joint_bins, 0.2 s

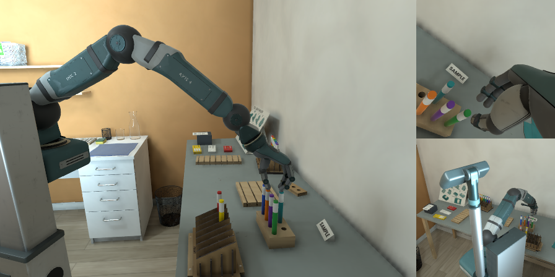R joints 80 52 77 13 0, 196 -689 202, 0 0 -100, 17 -99 0, 21, tips 15 29 124, 24 65 125, 6 65 126. Torso joints 748. Base. Camera -522 -709 534, 92 28 -26, 29 -96 -2

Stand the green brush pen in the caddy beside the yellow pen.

128 135 122 127 128 57 128 128 128 128 128 128 128 128 128 128 128 128 128
